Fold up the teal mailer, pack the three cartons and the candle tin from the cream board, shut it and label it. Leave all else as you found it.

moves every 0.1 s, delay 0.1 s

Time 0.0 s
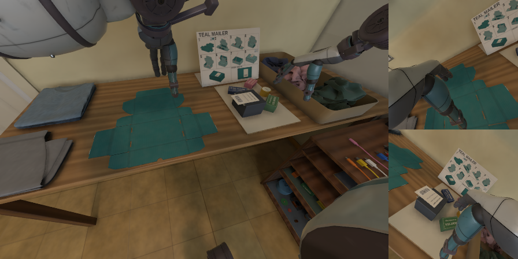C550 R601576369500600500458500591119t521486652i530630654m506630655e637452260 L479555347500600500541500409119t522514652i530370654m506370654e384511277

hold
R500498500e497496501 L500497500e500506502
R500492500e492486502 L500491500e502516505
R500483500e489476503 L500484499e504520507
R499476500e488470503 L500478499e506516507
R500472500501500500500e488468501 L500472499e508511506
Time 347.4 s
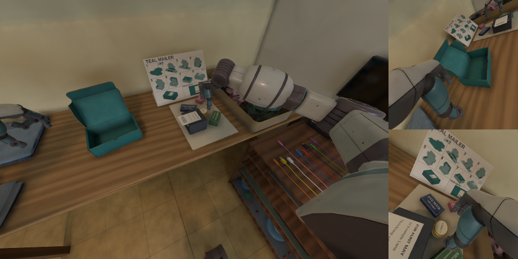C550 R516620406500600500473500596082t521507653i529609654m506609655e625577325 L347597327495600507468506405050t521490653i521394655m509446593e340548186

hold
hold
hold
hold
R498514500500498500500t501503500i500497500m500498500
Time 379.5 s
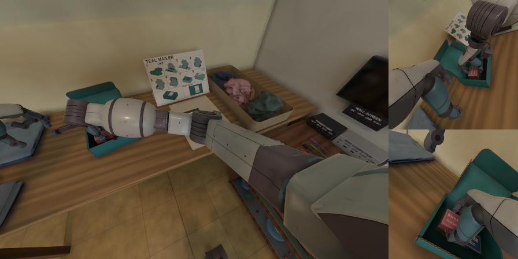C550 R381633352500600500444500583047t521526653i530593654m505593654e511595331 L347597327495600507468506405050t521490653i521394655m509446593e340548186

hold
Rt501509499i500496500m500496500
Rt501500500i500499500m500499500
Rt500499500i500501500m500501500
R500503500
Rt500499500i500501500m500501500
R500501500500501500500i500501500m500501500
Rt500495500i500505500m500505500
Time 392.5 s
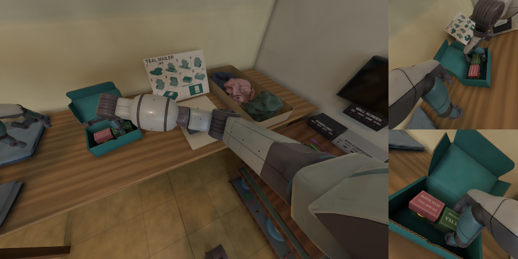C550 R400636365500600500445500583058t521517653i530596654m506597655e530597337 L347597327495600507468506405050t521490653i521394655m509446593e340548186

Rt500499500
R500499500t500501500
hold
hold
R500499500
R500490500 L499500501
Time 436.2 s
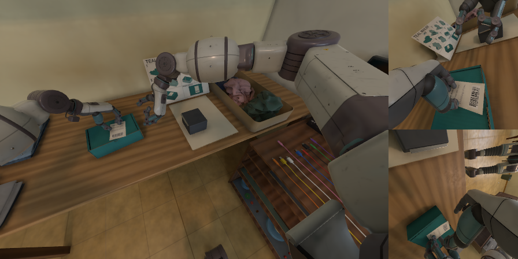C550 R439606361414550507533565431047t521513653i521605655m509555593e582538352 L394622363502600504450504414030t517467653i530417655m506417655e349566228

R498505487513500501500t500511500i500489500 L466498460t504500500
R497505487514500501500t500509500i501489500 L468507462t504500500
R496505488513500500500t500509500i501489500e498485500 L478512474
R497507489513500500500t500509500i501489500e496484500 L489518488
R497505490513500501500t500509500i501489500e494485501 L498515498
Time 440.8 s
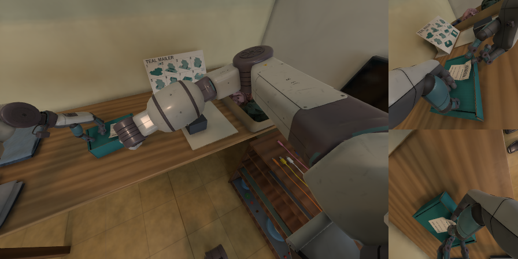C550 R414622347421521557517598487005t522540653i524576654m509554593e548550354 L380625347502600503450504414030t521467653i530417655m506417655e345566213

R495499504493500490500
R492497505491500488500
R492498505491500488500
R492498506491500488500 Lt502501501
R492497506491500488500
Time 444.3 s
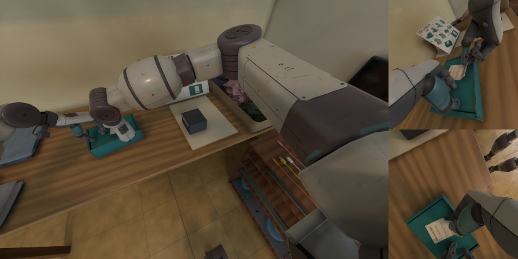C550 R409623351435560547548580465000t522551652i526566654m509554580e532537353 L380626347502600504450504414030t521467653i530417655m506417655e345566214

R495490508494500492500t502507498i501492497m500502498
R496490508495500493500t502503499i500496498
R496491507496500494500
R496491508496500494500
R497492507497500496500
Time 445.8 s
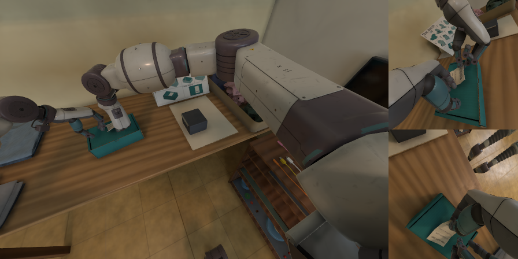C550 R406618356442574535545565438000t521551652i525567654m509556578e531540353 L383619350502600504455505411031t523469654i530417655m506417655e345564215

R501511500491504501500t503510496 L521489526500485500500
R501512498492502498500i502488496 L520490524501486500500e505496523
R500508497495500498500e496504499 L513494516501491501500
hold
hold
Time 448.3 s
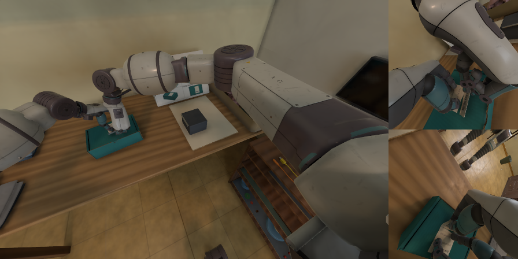C549 R407624355448582525537547420000t522551652i525566654m509556578e530548352 L395625365501600504477504403031t522468653i530417655m506417655e350568230

Rt502507498i501493498 L499511500
Rt500501500i500499500
Rt500499500i500501500 Lm499500500
hold
Rt500499500i500501500
Rt500499500i500501500
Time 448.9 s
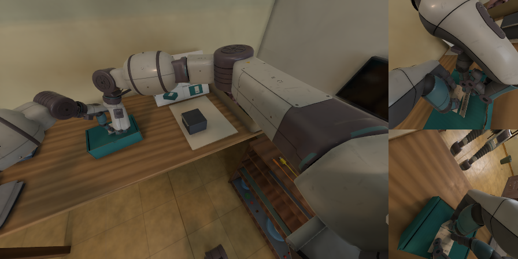C549 R407624355448582525537548420000t521549653i525567655m509556578e530548352 L395625365501600503477503403030t522468653i530417655m505417654e350568230

Rt500495500i499506500m500500501 Lt498497499
Rt500492500i498509499m500499506 Lm501500500
Ri498510499
Ri498509500m500499509 Lm501499500
Ri499507501m500501505
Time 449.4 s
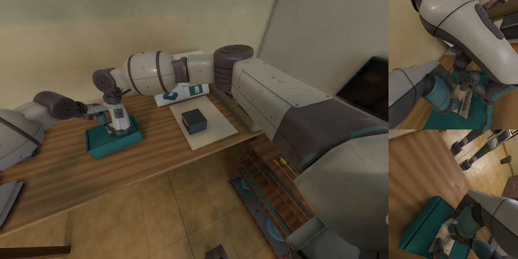C550 R407624355448582525537548420004t521541653i524575654m509555585e530548352 L395625365501600504477504403031t521468653i530417655m506417654e350568230

R500499499500500500500i499506501m500502505 Li500499500
Rm500500503 Lt498496500
R499500499m500500502
Ri499502501m500499502 Lt499497500i500502500
Lt500494499i500504499m500502500
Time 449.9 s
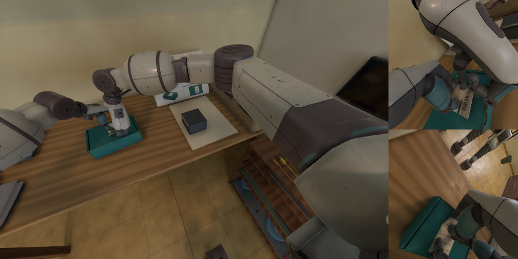C549 R407624355448582525537548420006t521541653i524579654m509556590e530548352 L395626365501600503477503403031t521468653i530417655m506416654e350568230

Ri500498501m500499502 Lt501492498i500506498m500503499
Ri501496500 Lt501493499i500503499m500502500
Lt500495499
Ri500498499 Lt499502501i500495502m500498501
Li500495501
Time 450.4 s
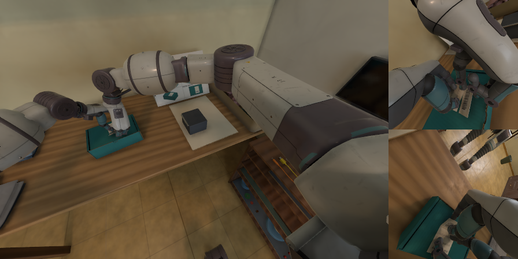C549 R407623355448582525537548420005t521541653i524577655m509555592e530548353 L395626365501600503477503403025t522466653i530421653m506419654e350568230

R499502503i500499500m500500501 Lt499502501m499498501
R499503504 Lm499498501
hold
hold
hold
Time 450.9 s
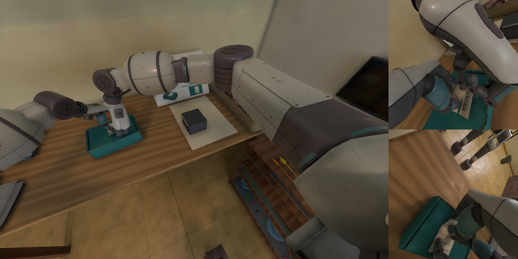C549 R407624356448582525537548420004t521541653i524576655m509554593e530548352 L395625365501600504477504403030t521468653i530417654m505417654e350568230

R500501500t500498501i500502500
R501501499 Lm500498500
R501500499t500498500
R501500499
R501500498
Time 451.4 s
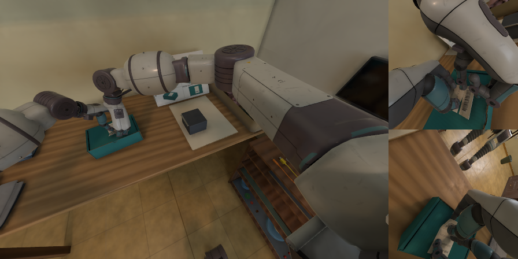C549 R407623355448582525537548420007t521539653i524578655m509555593e531548353 L395625365501600504477504403031t521468653i530417654m505416654e350568230

R502501497 Lm501500500
R502500497
R502500498 Lt499500500
Lt499500501
hold
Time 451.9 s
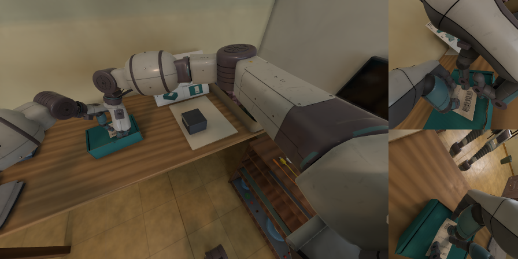C549 R409623353448582525537548420007t521538653i524578655m509555593e532548353 L395625365501600503477504403031t522468653i530417654m506416654e350568230

hold
Lt499500500m499501500
R499502500
R498501500
R498501500
hold
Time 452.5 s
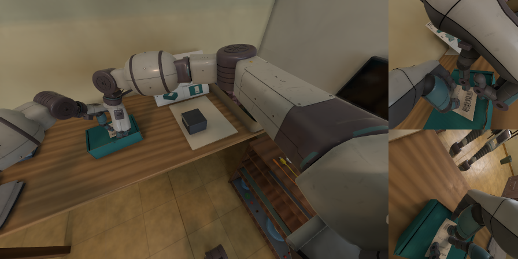C549 R408623353448582525537548420007t521538653i524578655m509555593e532548353 L395625365501600503477503403030t521467653i530417654m505417654e350568230

hold
R502498497t500498500i499502500
R506493494t500496500i499504500e508492502
R516487496e518488504
R526482501t500499500i500501500e527487505 L499510500
R533480509t501497500i500503500e535488505 L499503500
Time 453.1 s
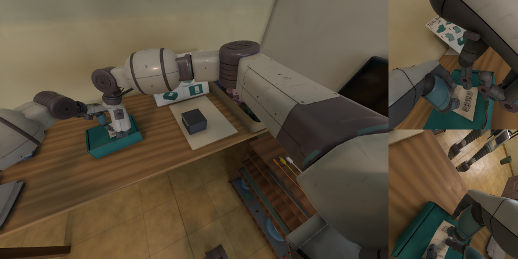C549 R413619351448582525536548420013t521535653i523581655m509555593e539544354 L395625365501600503477503403030t522467653i530417654m505417654e350568231

R536479514t500494500i499506500e537488504 L500496500
R539480520t500490500i499509499e539489503 L503487498t499500500
R540480523t500489500i499511499e538490502 L509481494
R541480524t500489500i499511500e538491500 L517484486t501500500e495492493
R538481523t500489500i499511500e535492499 L523494482
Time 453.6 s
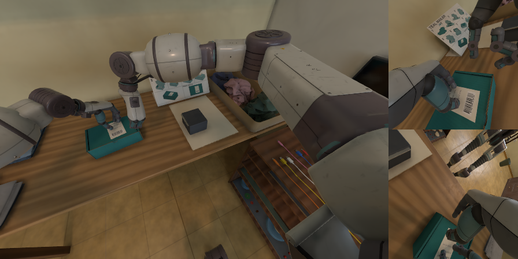C550 R430609357448581525536548420026t521526653i522590654m509555593e554539355 L397621363501600504477504403030t521467653i530417654m505417654e349566228

R524488515t500488500i499511500e521494499 L518505487
R510497506t500488500i500511500 L510515494
L502519499
R498501501 L499517500
L500513500
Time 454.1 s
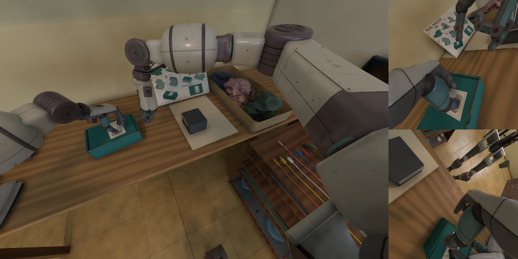C550 R440604363448582525537548420052t521508653i521607655m509555593e564536355 L404624358501600504477504403030t522467653i530417654m505417654e349567226

L501509500
hold
hold
hold
hold
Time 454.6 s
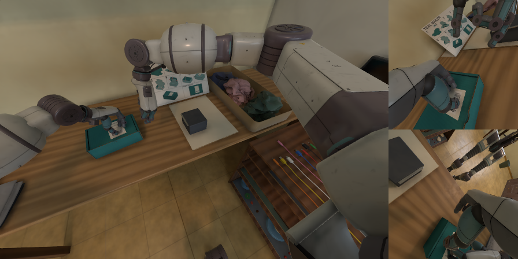C549 R440604363448582525537548420053t521508653i521608655m509555593e564536355 L403625359500600504477504403030t520467653i530417654m505417654e349568227

hold
Lt502500500
hold
R499500501
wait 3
L500501500
L500494501t503500501
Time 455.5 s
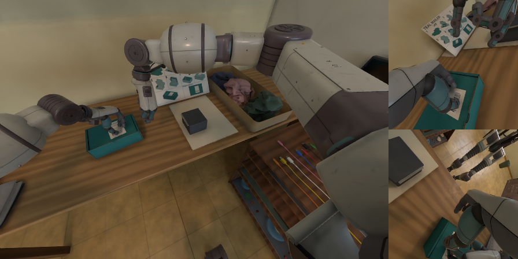C549 R440603363448582525537548420053t521508653i521608655m509555593e564536355 L403625359500600504477504403030t521467653i530417654m505417654e349568227

L498487503
L495482506t500501500
L489487514t498500499
L484495521e504495513
R500501501 L487507518t499500500
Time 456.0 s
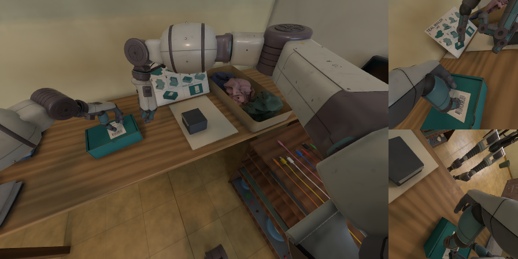C549 R440603363448582525537548420053t521508653i521608655m509555593e564536355 L400619362501600504477504403030t522467653i530417654m505417654e349566230

L493514511
L498517503
L499513500
L500510499
L500510500
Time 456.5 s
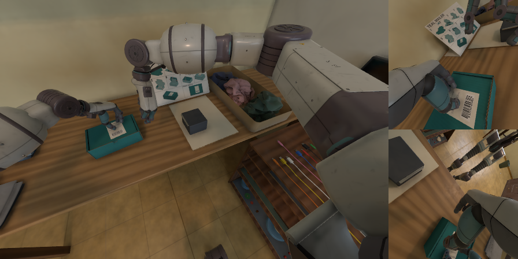C550 R440604363448582525537548420053t521508653i521608655m509555593e564536355 L398625366501600504477504403030t521468653i530417654m505417654e351568231

L500511500
hold
hold
hold
hold
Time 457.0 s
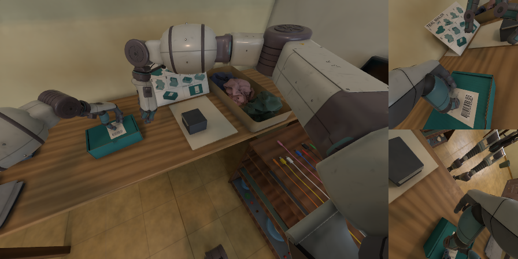C549 R440604364448582525537548420053t521508653i521608655m509555593e564537355 L397625366501600504477504403030t521467653i530417654m505417654e351568232

L500502500
L500493500t501501501
L500482501
L498472499t500503500i500498500m500498500e495486497
L488469487t500505500i500494500m500494500
L475470475t500509499i500491500m500491500
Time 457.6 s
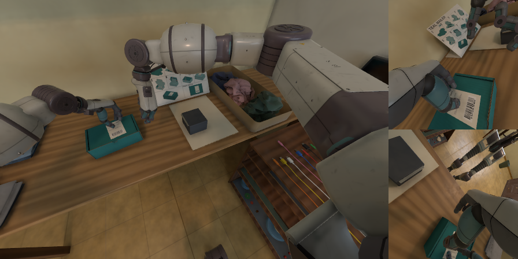C550 R440604363448582525537548420053t521508653i521608655m509555593e564536355 L397618365501600504477504403033t522469654i530416654m505416654e349564230

L466471468t500510500i500490500m500489500
L465471467t500511500i500489500m500489500
L466471468t500511500i500489500m500489500e488482462
L469472470t500512500i500489500m500489500
L480482480t500510500i500491500m500491500
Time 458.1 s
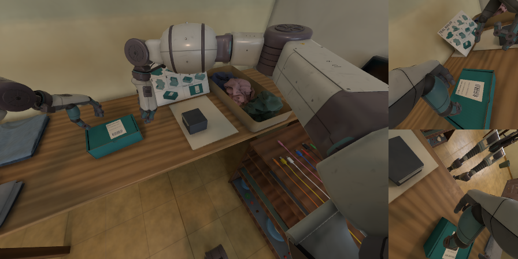C550 R440604363448582525537548420053t521508653i521608655m509555593e564536355 L383604352500600505477505403061t521482653i530401654m505401654e344558215

hold
L499500500
hold
hold
hold
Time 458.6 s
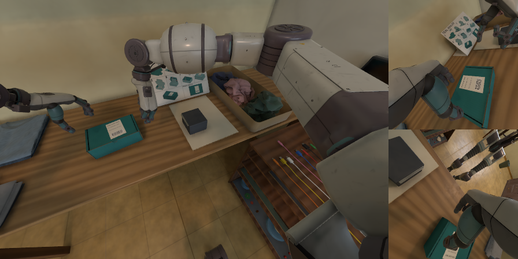C550 R440604363448582525537548420053t521508653i521608655m509555593e564536355 L378600346501600504477505403079t521492653i530392654m505392654e342555209

hold
hold
hold
hold
hold
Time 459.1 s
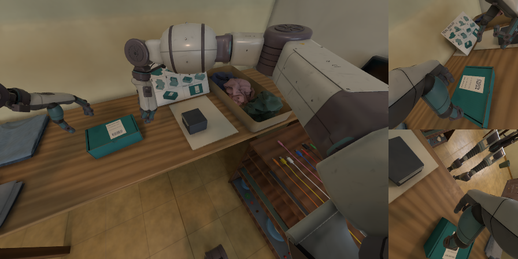C550 R440604363448582525537548420053t521508653i521608655m509555593e564536355 L378600347501600504477504403080t521492653i530392654m505392654e342555209

hold
hold
hold
hold
hold
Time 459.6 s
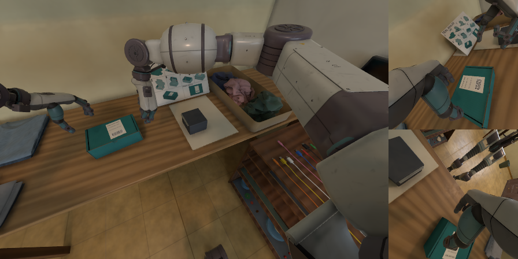C550 R440604363448582525537548420053t521508653i521608655m509555593e564536355 L378600347501600504477504403080t521492653i530392654m505392654e342555209

done
